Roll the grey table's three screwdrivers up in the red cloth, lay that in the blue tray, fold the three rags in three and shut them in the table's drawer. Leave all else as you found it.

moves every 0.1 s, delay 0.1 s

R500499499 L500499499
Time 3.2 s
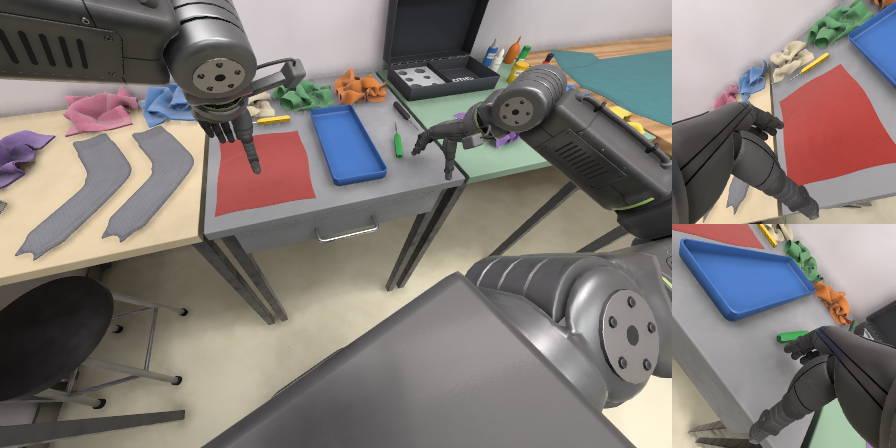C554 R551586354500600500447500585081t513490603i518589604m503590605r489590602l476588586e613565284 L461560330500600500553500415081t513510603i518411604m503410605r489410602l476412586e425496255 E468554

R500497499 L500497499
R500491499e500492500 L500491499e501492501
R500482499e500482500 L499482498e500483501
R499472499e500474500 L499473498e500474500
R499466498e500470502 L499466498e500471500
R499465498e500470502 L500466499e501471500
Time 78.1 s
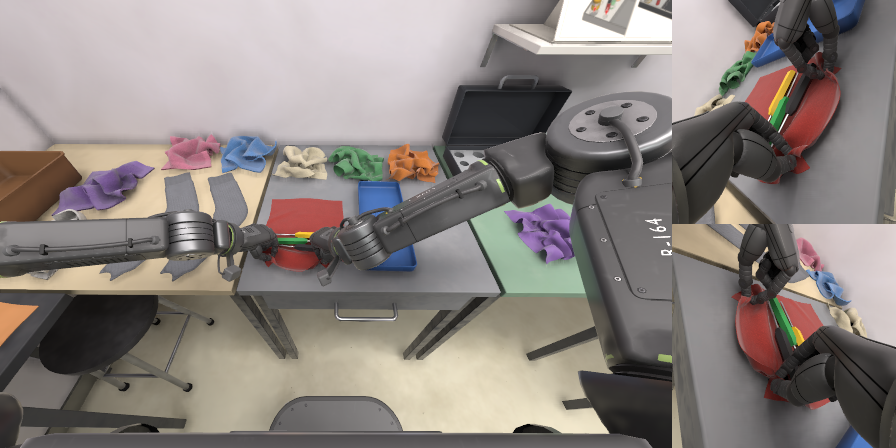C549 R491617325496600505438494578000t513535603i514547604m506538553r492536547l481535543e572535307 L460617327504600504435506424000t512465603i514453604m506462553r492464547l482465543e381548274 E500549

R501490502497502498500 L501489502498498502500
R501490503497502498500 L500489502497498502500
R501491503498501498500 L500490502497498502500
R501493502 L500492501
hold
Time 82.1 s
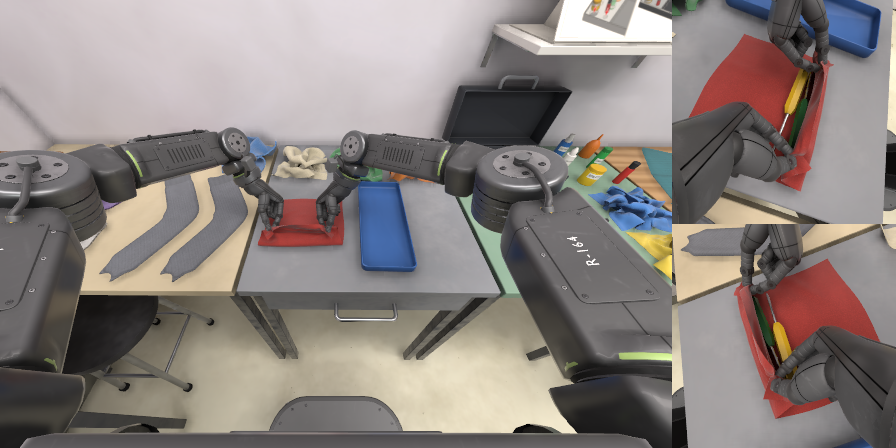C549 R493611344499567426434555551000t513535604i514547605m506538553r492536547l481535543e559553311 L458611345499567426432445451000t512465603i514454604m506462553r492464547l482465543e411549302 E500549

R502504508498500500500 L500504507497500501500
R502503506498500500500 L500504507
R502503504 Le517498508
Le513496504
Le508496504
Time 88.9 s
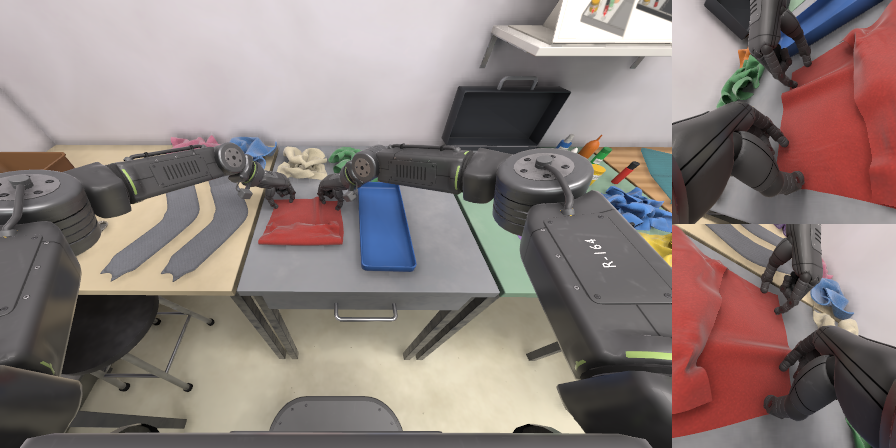C549 R494618372496600503416495554017t512518604i513559605m505536561r492534554l482533549e566553310 L460618374504600502414504448017t512482604i513440605m505464561r492466555l482467550e406554300 E500549

R497501497501500501500t501508498i501493498m500500497r500500498l501501498 L503502497501500498500t501493499m500500497l501500498
R497500497t500492502i499508502m500500502r500500502l500500501 L503501497t499505502i498496501m500500503r500500503l500500502
R498499497501500501500t499491503i499508503m500500504r500500503l500500503 L503500496t499504502i499498501r500500503
R498500497t499495502i499504502m500500504l500499503 L503500497t500506502i499495502
R498501497500500501500t500504500i500493499m500500499r500501499l500500499 L503501497t500501501i500502500
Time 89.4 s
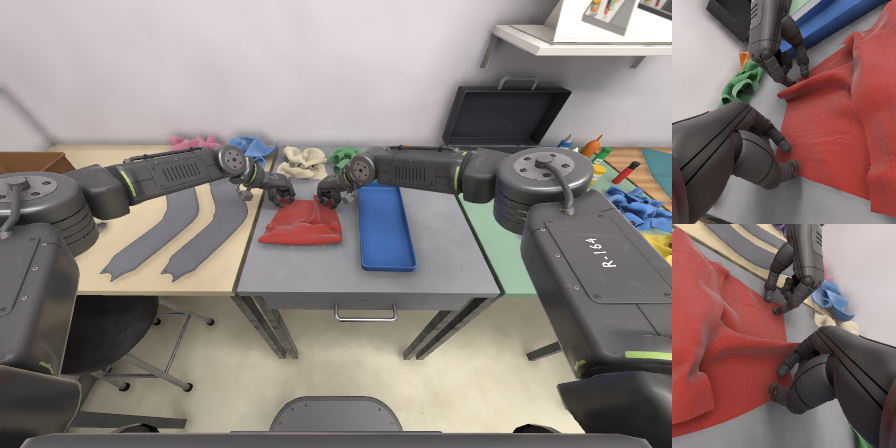C549 R493619371495600503416494554005t513528603i514554604m505536561r492534554l482533548e567553310 L462618373506600503414506449005t512472603i513446605m505464561r492467555l482467549e405554299 E500549

R498501497t501510497i501487496m500500497r500500497 L503502497500500499500t501495499i501508498m500500498r500499498l500500499
R497501497t501508498i501491497l501500498 L503502497t501501501i500501500m500500501r500500501l500500501
R497501497501500501500t501508498i501492498m500500497r500500498l501501498 L503502497i500499500m500500501r500500501
Rt501506499i501495499m500500497r500500498 L503501497501500499500t501498500i500502500m500499500r499500500l501500500
Rt499493503i498507503m500500504r500500503l500500503 Lt502491498i502510497m500500497r500500497l501500498
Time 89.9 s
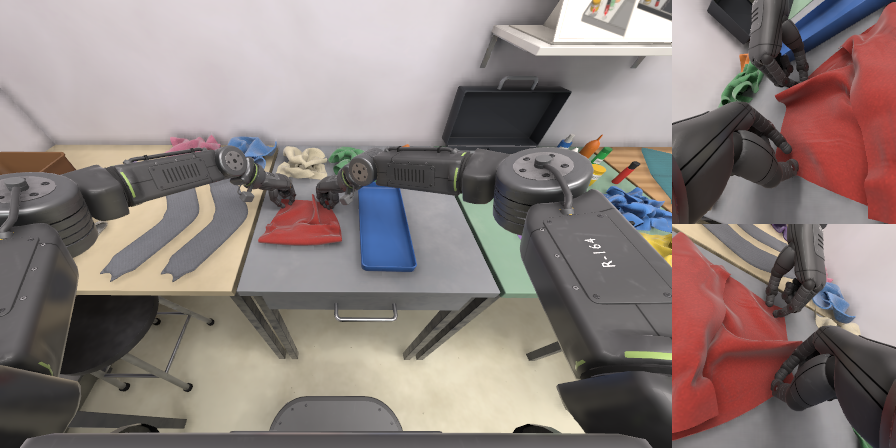C549 R492619371494600503416493554000t513534602i514544602m505536559r492534552l483533547e566553310 L463618372507600503415507449002t512471603i513448605m505464562r492466555l482467550e405554299 E500549

Rt500492503i499508503 Lt502489496i502513496
R500500499t500490503 Lt501490497m500500497l501500498
Rt499490503 L501500499t501494498m500500497r500500498l500500498
Rt499490502 Lr500500498l500500498
Rt499490502 Lt501497499i500504499m500500497r500500498l500500498
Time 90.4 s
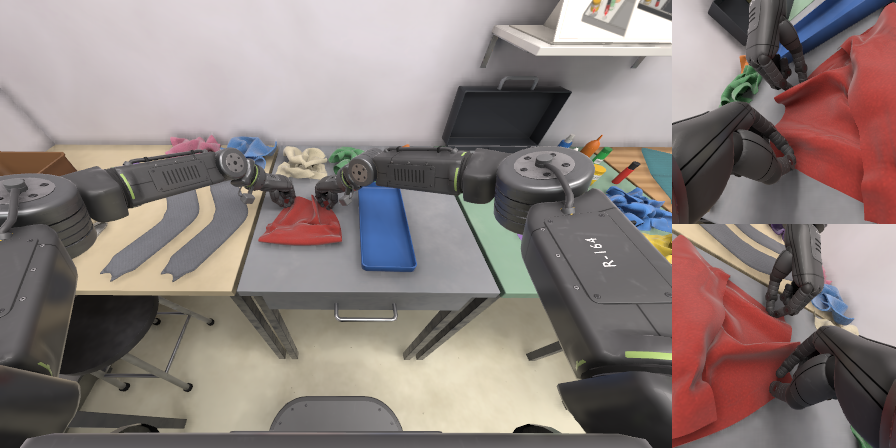C549 R491619370494600504416492554000t513531604i513552606m505536562r492534555l482533550e567552310 L463619372507600504415508449000t513464602i515455603m505463558r492466552l483467547e405555298 E500549

Rt500490502 Lt501499500i500502500r500500498l500500498
L501500499t500500501i499501500m500500497r500500498
Lt500502501i500499500m500499498r500499498l500499499
Li500499501m500499500r500499499
Lt500503501i500498501m500500502r499499501l500499501
Lt500504501m500501503
